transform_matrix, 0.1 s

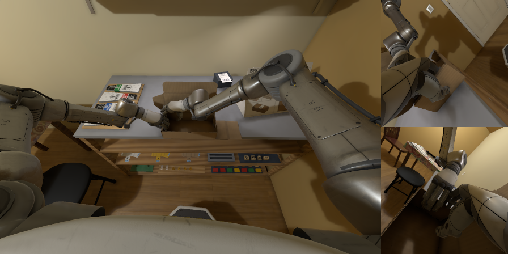R 630 164 898, 11 27 -96, 1 96 27, 61, tips 12 13 134, 25 94 135, 7 88 135, -12 89 131. L 589 212 856, 22 -27 -94, 14 96 -25, 3, tips 18 -46 131, 25 -66 135, 7 -64 135, -11 -63 132. Base. Head 5 53. Camera 128 7 1492, 60 5 -80, 9 -100 0
right matrix: -0.994 0.014 0.109 0.630 0.043 0.962 0.271 0.164 -0.101 0.274 -0.956 0.898; gripper: 0.061; thumb: 0.012 0.013 0.134; index: 0.025 0.094 0.135; middle: 0.007 0.088 0.135; ring: -0.012 0.089 0.131
left matrix: -0.964 0.144 0.224 0.589 0.080 0.958 -0.274 0.212 -0.254 -0.246 -0.935 0.856; gripper: 0.003; thumb: 0.018 -0.046 0.131; index: 0.025 -0.066 0.135; middle: 0.007 -0.064 0.135; ring: -0.011 -0.063 0.132
base: 0.000 0.000 0.000
head: 0.089 0.921

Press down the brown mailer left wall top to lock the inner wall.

right matrix: -0.994 0.015 0.108 0.629 0.041 0.968 0.247 0.162 -0.101 0.250 -0.963 0.880; gripper: 0.048; thumb: 0.012 0.014 0.134; index: 0.025 0.087 0.136; middle: 0.007 0.089 0.135; ring: -0.011 0.089 0.131
left matrix: -0.965 0.144 0.221 0.588 0.080 0.958 -0.276 0.212 -0.251 -0.249 -0.935 0.855; gripper: 0.000; thumb: 0.019 -0.071 0.118; index: 0.023 -0.049 0.129; middle: 0.006 -0.052 0.129; ring: -0.011 -0.058 0.130
head: 0.091 0.920
